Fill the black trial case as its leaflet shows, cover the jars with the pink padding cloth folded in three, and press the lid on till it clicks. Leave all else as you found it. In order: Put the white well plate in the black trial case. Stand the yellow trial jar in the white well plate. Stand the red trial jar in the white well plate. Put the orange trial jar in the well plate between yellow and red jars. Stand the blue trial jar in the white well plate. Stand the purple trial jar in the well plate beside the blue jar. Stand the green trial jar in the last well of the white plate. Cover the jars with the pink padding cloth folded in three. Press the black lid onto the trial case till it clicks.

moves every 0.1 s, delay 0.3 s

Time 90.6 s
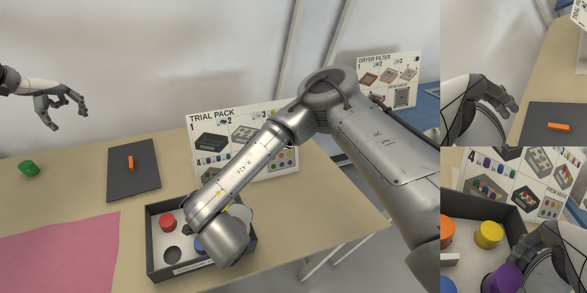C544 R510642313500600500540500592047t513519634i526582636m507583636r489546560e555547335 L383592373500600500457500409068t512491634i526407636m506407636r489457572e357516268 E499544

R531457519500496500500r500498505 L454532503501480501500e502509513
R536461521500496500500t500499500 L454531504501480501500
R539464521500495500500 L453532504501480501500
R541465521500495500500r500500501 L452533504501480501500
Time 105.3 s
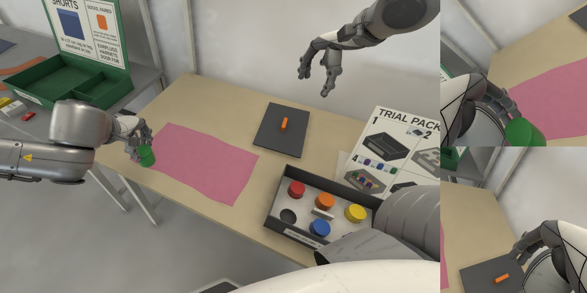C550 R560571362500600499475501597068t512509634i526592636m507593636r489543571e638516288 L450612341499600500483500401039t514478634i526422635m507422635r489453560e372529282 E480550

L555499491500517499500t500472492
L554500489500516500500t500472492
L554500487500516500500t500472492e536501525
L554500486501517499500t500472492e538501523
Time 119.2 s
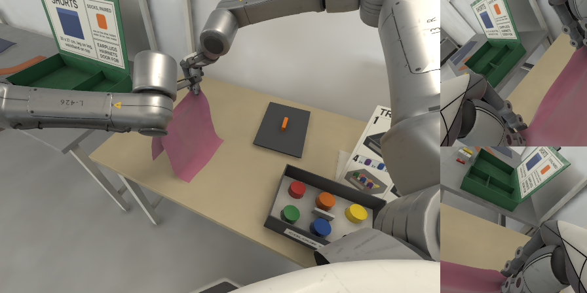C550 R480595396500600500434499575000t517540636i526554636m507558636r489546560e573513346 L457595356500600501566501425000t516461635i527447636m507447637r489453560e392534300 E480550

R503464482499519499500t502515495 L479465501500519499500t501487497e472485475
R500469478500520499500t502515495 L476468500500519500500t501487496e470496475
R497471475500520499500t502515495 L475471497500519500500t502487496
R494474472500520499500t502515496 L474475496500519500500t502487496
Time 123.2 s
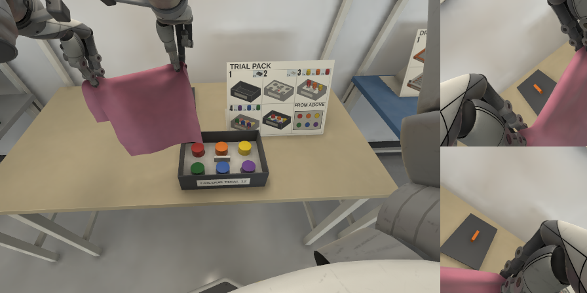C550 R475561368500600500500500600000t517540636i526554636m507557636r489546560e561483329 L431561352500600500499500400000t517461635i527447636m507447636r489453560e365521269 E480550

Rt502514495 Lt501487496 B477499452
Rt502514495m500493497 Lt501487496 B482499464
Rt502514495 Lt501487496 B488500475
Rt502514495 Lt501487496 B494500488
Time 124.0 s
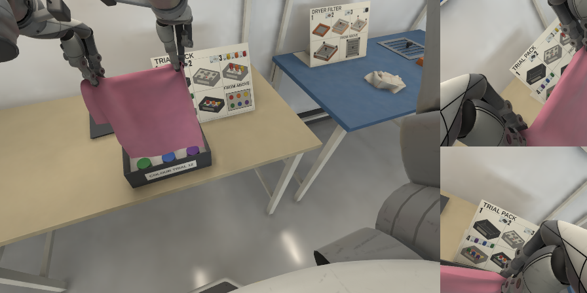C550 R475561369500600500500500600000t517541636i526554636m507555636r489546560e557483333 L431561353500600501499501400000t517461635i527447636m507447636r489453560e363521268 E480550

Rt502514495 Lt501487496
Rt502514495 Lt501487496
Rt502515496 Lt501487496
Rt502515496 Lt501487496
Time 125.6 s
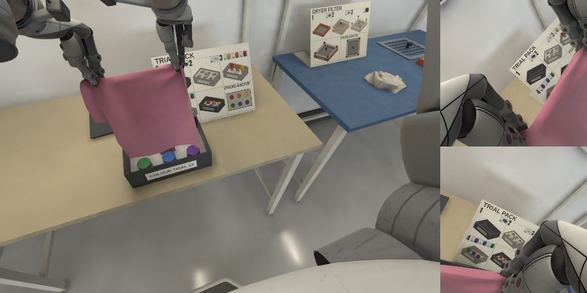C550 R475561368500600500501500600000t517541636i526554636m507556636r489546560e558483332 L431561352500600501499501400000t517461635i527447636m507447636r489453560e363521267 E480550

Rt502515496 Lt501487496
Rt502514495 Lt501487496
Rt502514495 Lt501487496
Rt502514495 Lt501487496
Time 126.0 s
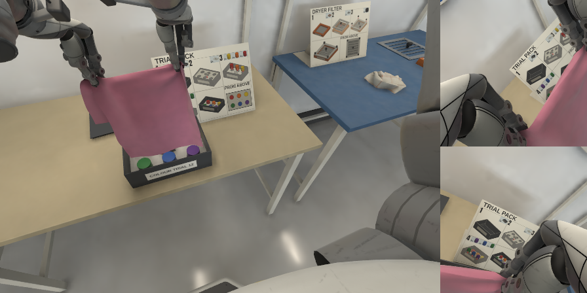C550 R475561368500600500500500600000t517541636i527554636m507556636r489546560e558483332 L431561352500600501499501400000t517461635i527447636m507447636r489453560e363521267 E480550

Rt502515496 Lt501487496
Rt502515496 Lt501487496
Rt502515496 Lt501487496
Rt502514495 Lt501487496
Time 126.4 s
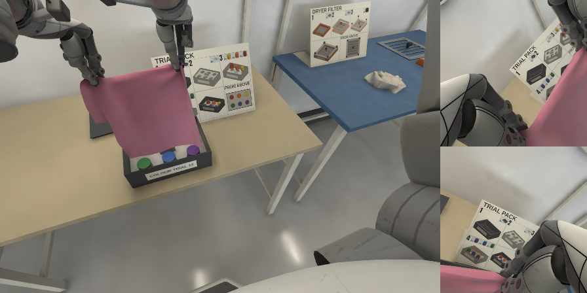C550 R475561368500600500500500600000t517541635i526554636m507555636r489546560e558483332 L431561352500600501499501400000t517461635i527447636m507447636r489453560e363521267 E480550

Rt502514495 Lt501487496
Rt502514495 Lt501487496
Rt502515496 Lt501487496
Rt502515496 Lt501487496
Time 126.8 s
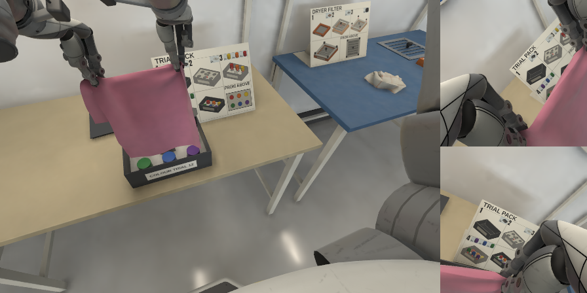C550 R475561368500600500500500600000t517541636i526554636m507556636r489546560e558483332 L431561352500600501499501400000t517461635i527447636m507447636r489453560e363521267 E480550

Rt502515496 Lt501487496
Rt502514495 Lt501487496
Rt502514495 Lt501487496
Rt502514495 Lt501487496
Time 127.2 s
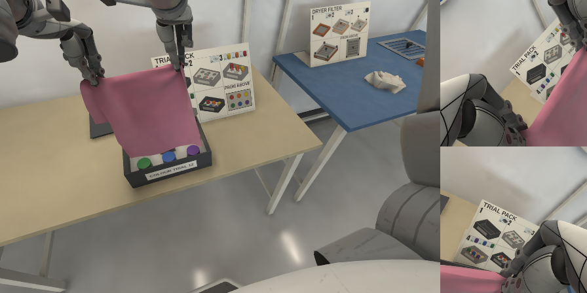C550 R475561368500600500500500600000t517541636i527554636m507556636r489546560e558483332 L431561352500600501499501400000t517461635i527447636m507447636r489453560e363521267 E480550

Rt502515496 Lt501487496
Rt502515496 Lt501487496
Rt502515496 Lt501487496
Rt502514495 Lt501487496
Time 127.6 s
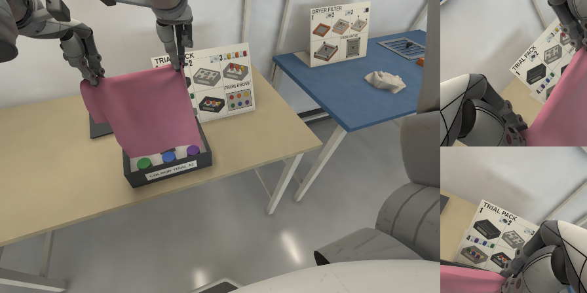C550 R475561368500600500500500600000t517541635i526554636m507555636r489546560e558483332 L431561352500600501499501400000t517461635i527447636m507447636r489453560e363521267 E480550

Rt502514495 Lt501487496
Rt502514495 Lt501487496
Rt502515496 Lt501487496
Rt502515496 Lt501487496
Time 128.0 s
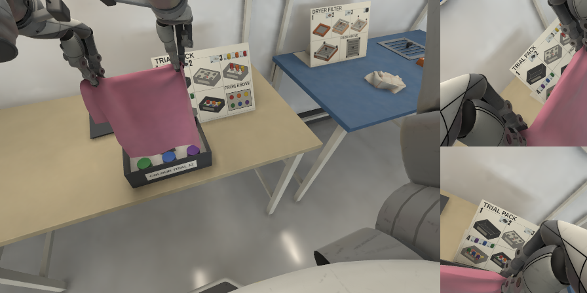C550 R475561368500600500500500600000t517541636i526554636m507556636r489546560e558483332 L431561352500600501499501400000t517461635i527447636m507447636r489453560e363521267 E480550

Rt502515496 Lt501487496
Rt502514495 Lt501487496
Rt502514495 Lt501487496
Rt502514495 Lt501487496
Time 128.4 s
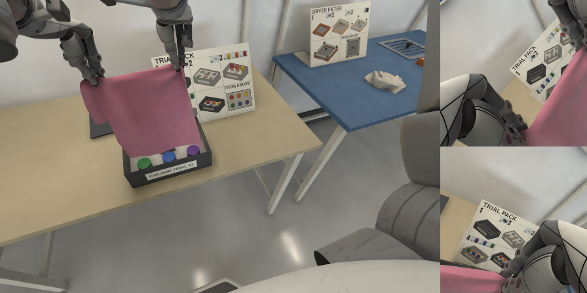C550 R475561368500600500500500600000t517541636i527554636m507556636r489546560e558483332 L431561352500600501499501400000t517461635i527447636m507447636r489453560e363521267 E480550

Rt502515496 Lt501487496
Rt502515496 Lt501487496
Rt502515496 Lt501487496
Rt502514495 Lt501487496
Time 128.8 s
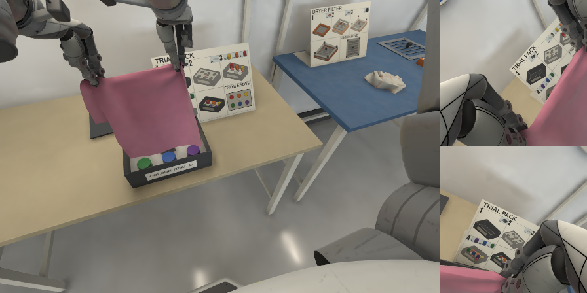C550 R475561368500600500500500600000t517541635i526554636m507555636r489546560e558483332 L431561352500600501499501400000t517461635i527447636m507447636r489453560e363521267 E480550

Rt502514495 Lt501487496
Rt502514495 Lt501487496
Rt502515496 Lt501487496
Rt502515496 Lt501487496
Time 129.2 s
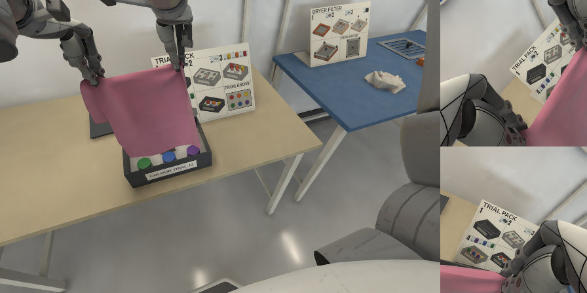C550 R475561368500600500500500600000t517541636i526554636m507556636r489546560e558483332 L431561352500600501499501400000t517461635i527447636m507447636r489453560e363521267 E480550

Rt502515496 Lt501487496
Rt502514495 Lt501487496
Rt502514495 Lt501487496
Rt502514495 Lt501487496
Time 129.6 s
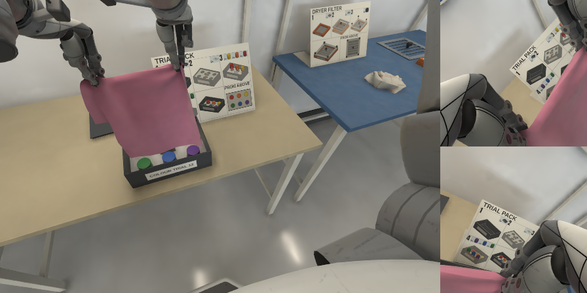C550 R475561368500600500500500600000t517541636i527554636m507556636r489546560e558483332 L431561352500600501499501400000t517461635i527447636m507447636r489453560e363521267 E480550

Rt502515496 Lt501487496
R503503503t502515496 L503503504t501487496
R505510510t502515496 L505509511t501487496
R507518513t502514495 L506518513t501487496
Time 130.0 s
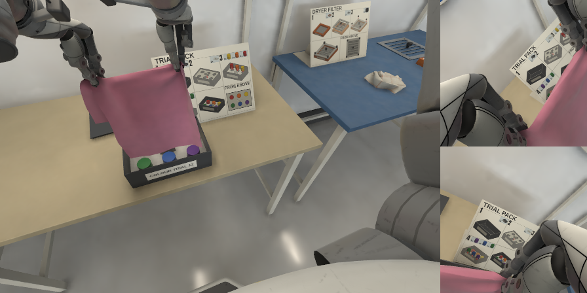C550 R475561368500600500500500600000t517541635i526554636m507555636r489546560e558483332 L431561352500600501499501400000t517461635i527447636m507447636r489453560e363521267 E480550

R506525509t502514495 L505525510t501487496
R503528507t502514495 L502528508t501487496
R499527508t502515496 L499527509t501487496
R496524513t502515496 L496525512t501487496
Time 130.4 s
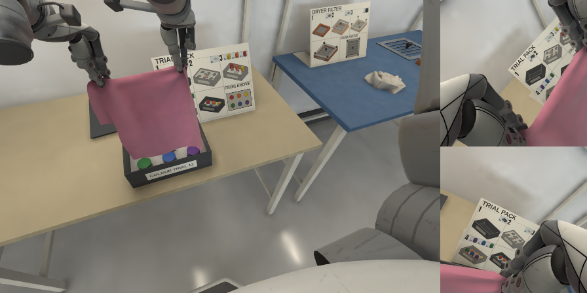C550 R476566372500600500501500600000t517541636i526554636m507556636r489546560e558486335 L432566356500600500499500400000t517461635i527447636m507447636r489453560e365525272 E480550

R494523517t502515496 L495523516t501487496
R494523519t502514495 L494522519500500500500t501487496
R494523519t502514495 L494522520t501487496
R494522519t502514495e486517509 L494523519t501487496e506514510
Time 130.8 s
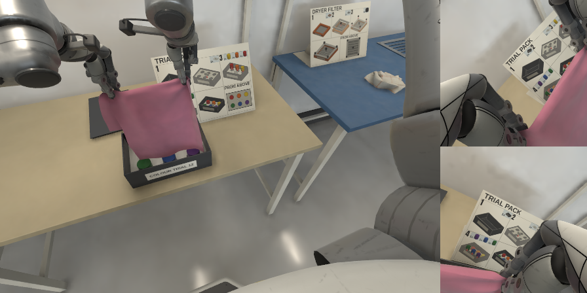C550 R476577377500600500500500600000t517541636i527554636m507556636r489546560e554492339 L432577361500600500499500400000t517461635i527447636m507447636r489453560e366532275 E480550

R494521519t502515496 L494522518t501487496
R494522518t502515496 L493521518t501487496
R494522518t502515496 L493522518t501487496
R494523519t502514495 L494522519t501487496
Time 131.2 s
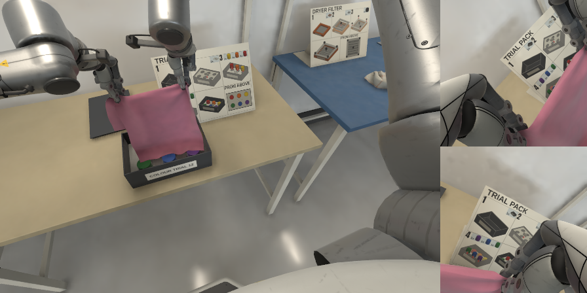C550 R473587385500600500501500600000t517541635i526554636m507555636r489546560e549499343 L429587369500600499499499400000t517461635i527447636m507447636r489453560e368537278 E480550

R494522519t502514495 L494522519t501487496
R494522519t502514495 L494522519t501487496
R494522518t502514496 L493522519t501487496
R494522518t502515496 L494522519t501487496
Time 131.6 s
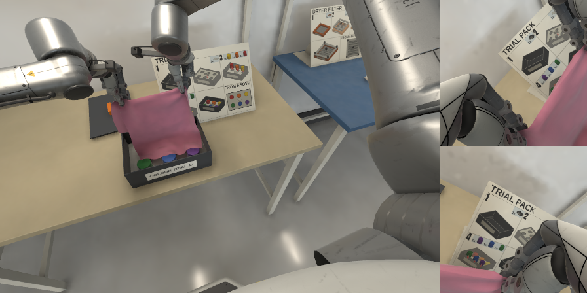C550 R470597393500600500500500600000t517541636i526554636m507556636r489546560e545507346 L426596378500600500499500400000t517461635i527447636m507447636r489453560e371544282 E480550

R494521519t502515496 L494522518t501487496
R496522511t502514495 L497522511t501487496e509513508
R501523499t502514495 L501522499t501487496
R505522487502500501500t502514495 L504522487502500501500t501487496
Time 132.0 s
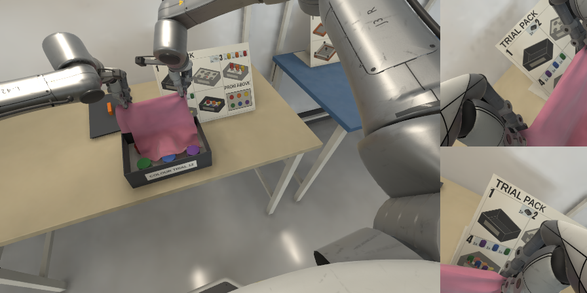C550 R467606401500600500501500600000t517541636i526554636m507556636r489546560e540516349 L423606386500600499499499400000t517461635i527447636m507447636r489453560e374550286 E480550

R508520478504500502500t502515496 L507519478504500501500t501487496
R509517474505501502500t502515496 L509518474505500502500t501487496
R510517474505501501500t502515496 L510518474505500502500t501487496
R509518475504500501500t502514495 L509519475504500501500t501487496
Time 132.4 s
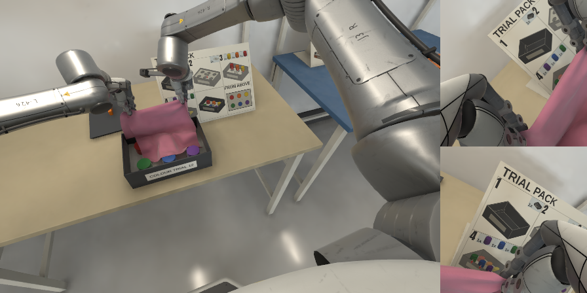C550 R467616400500600501501499600000t517541635i526554636m507555636r489546560e539519349 L424616385499600501499501400000t517461635i527447636m507447636r489453560e373556283 E480550

R509519475504500501500t502514495 L509519475504501501500t501487496
R510519475504500501500t502514495e493506500 L509519475504501502500t501487496e495519488
R510518474504500501500t502515496 L510518475504500502500t501487496e496518489
R510518474504500501500t502515496 L510518474504500501500t501487496
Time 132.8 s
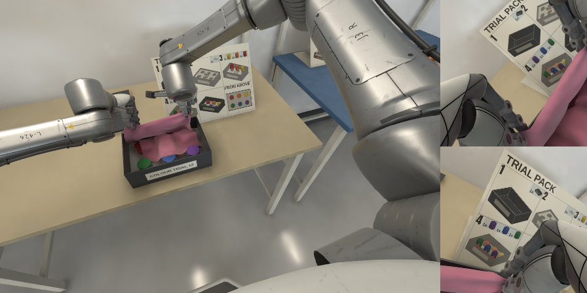C550 R471623391497600508501492600000t517541636i526554636m507556636r489546560e539520350 L427623375497600508499508400000t517461635i527447636m507447636r489453560e369565278 E480550

R509518474504500501500t502515496 L510518474504500501500t501487496
R509519475505500501500t502514495 L509519475504500502500t501487496
R509518475505500501500t502514495 L509519476504500502500t501487496
R509517477504500501500t502514496 L508517478504500501500t501487496
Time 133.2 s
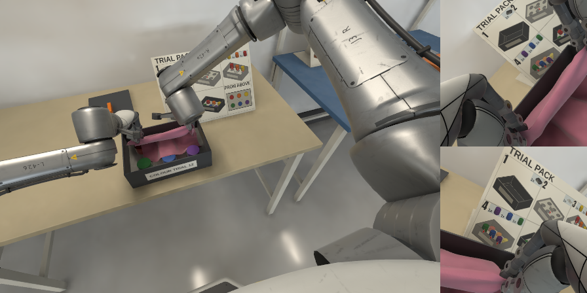C550 R474631381495599514501486599000t517541636i527554636m507556636r489546560e536522350 L431631366495599514499514401000t517461635i527447636m507447636r489453560e367573272 E480550

R508514481503500501500t502514496 L507514481504500501500t501487496e500516490
R506509487502500501500t502515496 L505509487t501487496
Rt502514495 L503504494t501487496
R501500498t502514495 Lt501487496
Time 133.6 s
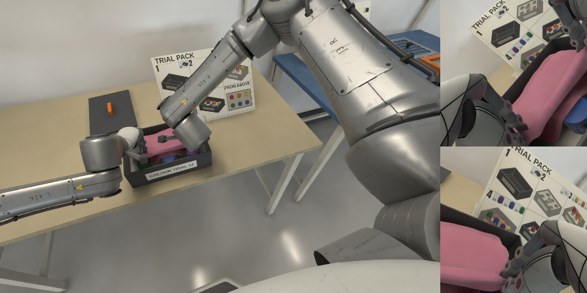C550 R478638372493598520501480598000t517541636i526554636m507556636r489546560e534528351 L434638357493598520498520402000t517461635i527447636m507447636r489453560e367582267 E480550

Rt502514496 L501499499t501487496
Rt502515496 Lt501487496
Rt502515496 Lt501487496
Rt502514495 L501499499t501487496
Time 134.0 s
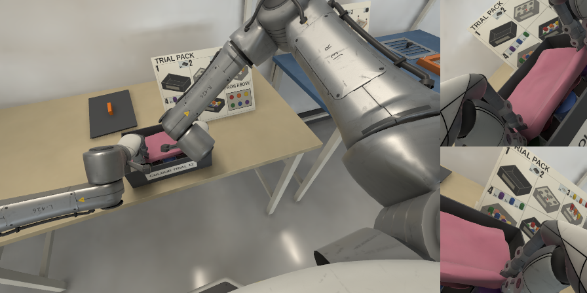C550 R478640370492597521501479598000t517541635i526554636m507555636r489546560e533529351 L434640355493597521498521402000t517461635i527447636m507447636r489453560e367582266 E480550

R502499501t502514495 L501499500t501487496
Rt502514496 Lt501487496
R502499500t502514496 Lt501487496
Rt502515496 Lt501487496
Rt502514495 L501499499t501487496
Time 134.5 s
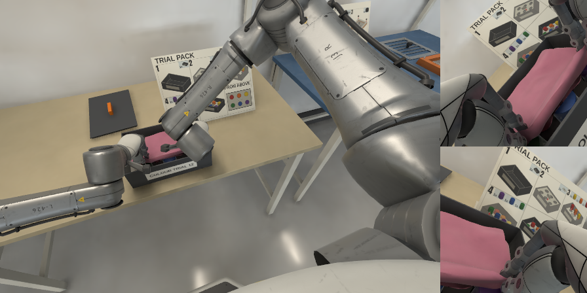C550 R478640370493598521501479598000t517541636i526554636m507555636r489546560e533529351 L435640355493597521498521402000t517461635i527447636m507447636r489453560e367582266 E480550

Rt502514496i498494498m499495497 Lt501488496m499506497
R501498499t500505498i499502500m500502499r500499503 L501498499t500495498i499498500m500497499r500502503
R501497499t498491499i501515501m500515500r500497507 L501497499t499508499i500484501m500483500r500501505
R501497499t497483499i500521501m500517499r500498506 L501496499t498515499i500481500m500476500r500503508
R501495499t497482499i500520500m500518500r500499506 L501495499t497517500i500481500m500480500r500501506
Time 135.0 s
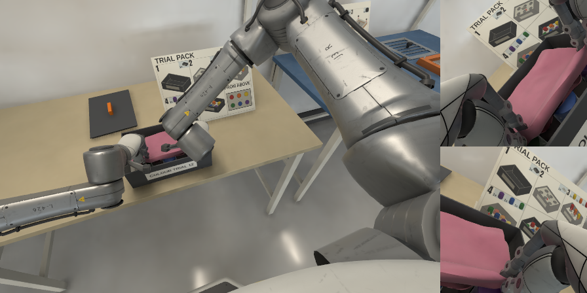C550 R479640370493598521501479598000t517541636i526554636m507556636r489546561e534529351 L435640355493597521498521402000t517461635i526446636m507446636r489454561e367582266 E480550

R501488499i499513499r500500505 L501490499t498510500i499487499r500501505
R501479500 L501483499r500501503
R503470500t500499500 L501476499
R509465502499499500500 L501472500499500500500
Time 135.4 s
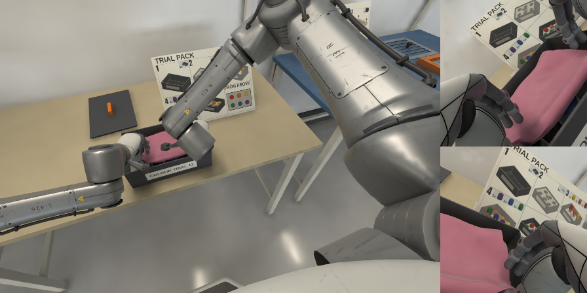C550 R479637370492597521501479598037t514524634i526577636m507577635r489544569e534527351 L435638354493597521498521402037t514477634i526424636m507422636r489456569e367581266 E480550

R526469508498497499500 L501471501494500498500e496471510
R542476515497495499500 L501471502488500496500
R552484519496494499500e556476494 L500472503485501495500
R554489520495493498500e556480491 L501475502486501495500
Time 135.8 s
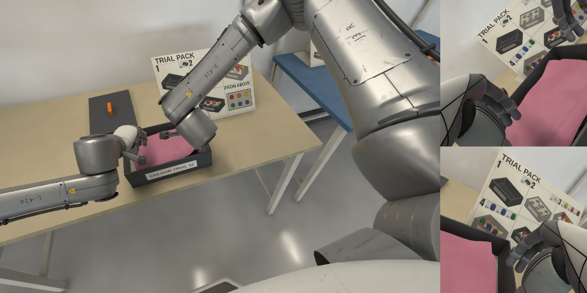C550 R483625372493598520499480598040t514523634i526579636m507578635r489544571e543516349 L435628355494598518498518402040t514478634i525422635m507421636r489457571e366574269 E480550

R554492519495493498500e558486489 L501484500491500497500
R553493519496493498500e567498487
R554494519496493498500e570507484
R555496519496493497500e566510481 L500499499
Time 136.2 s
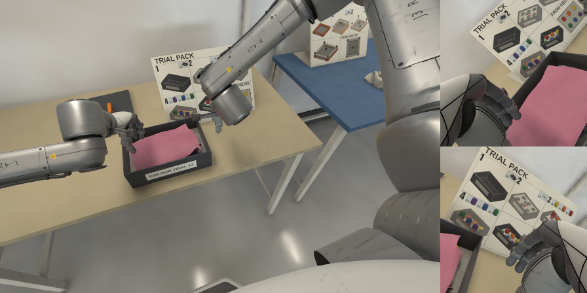C550 R504620379493599513490486599040t514523634i526579636m507578635r489544571e566507345 L434619355500600501498501400040t514478634i525422635m507421636r489457571e364561272 E480550

R554496520496492498500e556507479
R554498519496492498500e550509478
R553498520496493498500e545512478
R552499519496494497500e541516479
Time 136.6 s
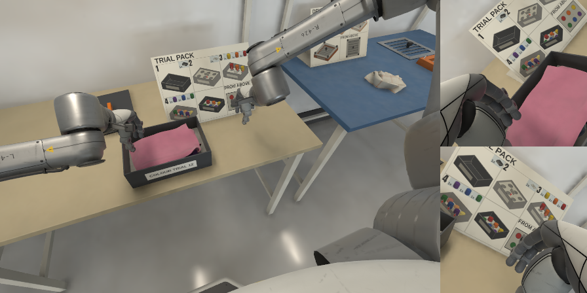C550 R526619387496600507479493597040t514523634i526579636m507578635r489544571e593510338 L434618355500600500499500400040t514478634i525422635m507421636r489457571e364560273 E480550

R549499518497494498500e534516481
R542499515498495498500e523511486
R525499508
R508499502
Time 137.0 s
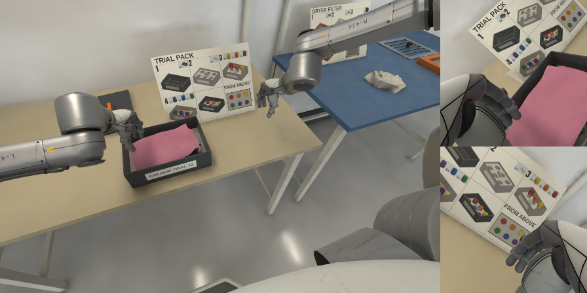C550 R547619395499600501470499595040t514523634i526579636m507578635r489544571e610515328 L434619355500600500499500400040t514478634i525422635m507421636r489457571e364560273 E480550

hold
hold
hold
hold
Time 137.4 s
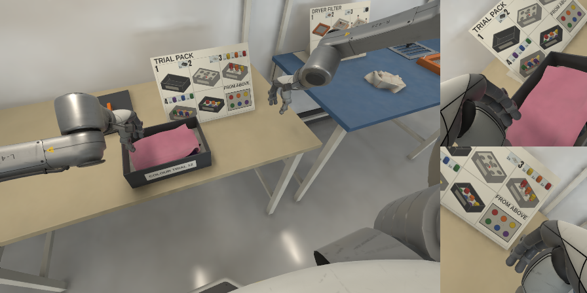C550 R554619398500600500468500595040t514523634i526579636m507578635r489544571e613516326 L434619355500600500499500400040t514478634i525422635m507421636r489457571e364560273 E480550

R499499497
hold
hold
R498498498
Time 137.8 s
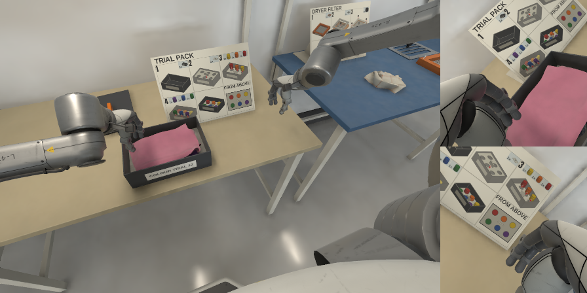C550 R554619397500600500468500595040t514523634i526579636m507578635r489544571e613516326 L434619355500600500499500400040t514478634i525422635m507421636r489457571e364560273 E480550

hold
hold
B502502499
B506509495
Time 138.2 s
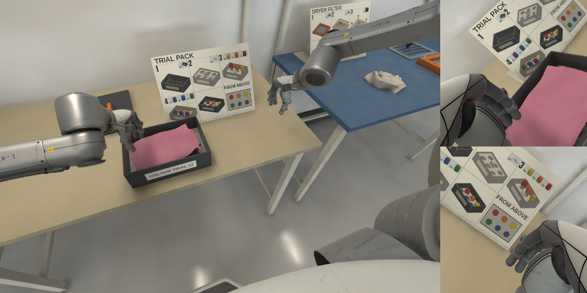C550 R553619397500600500468500595040t514523634i526579636m507578635r489544571e613516326 L434619355500600500499500400040t514478634i525422635m507421636r489457571e364560273 E480550

B513518490
B520527485
B526535481
B532542477
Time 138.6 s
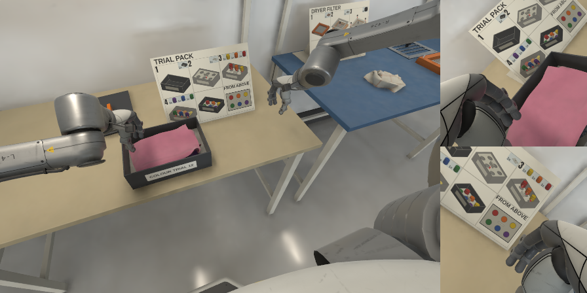C550 R552619397500600500468500595040t514523634i526579636m507578635r489544571e611516327 L433618355500600500499500400040t514478634i525422635m507421636r489457571e362560273 E480550

B537548474
B540552472
B542555470
B543556469
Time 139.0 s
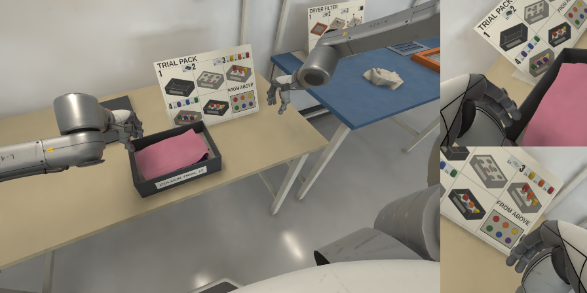C550 R553619398500600500468500595040t514523634i526579636m507578635r489544571e613516327 L434619355500600500499500400040t514478634i525422635m507421636r489457571e364560273 E480550

B543556469
B542555470
B539552472
B536547474
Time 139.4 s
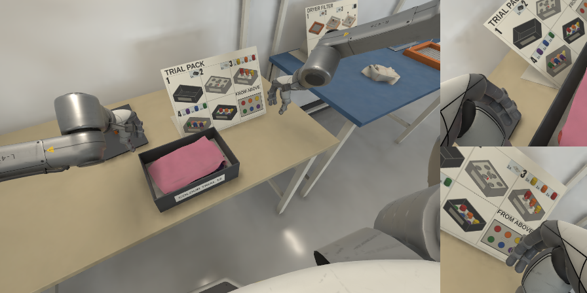C550 R553619397500600500468500595040t514523634i526579636m507578635r489544571e613516326 L434619355500600500499500400040t514478634i525422635m507421636r489457571e364560273 E480550

B531540478
B525533481
B518525486
B512517491
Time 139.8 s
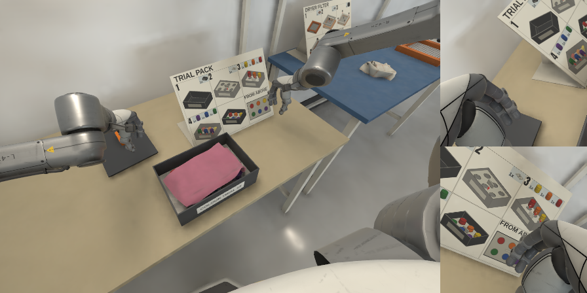C550 R554619397500600500468500595040t514523634i526579636m507578635r489544571e614516326 L435619355500600500499500400040t514478634i525422635m507421636r489457571e365560273 E480550

hold
hold
hold
hold
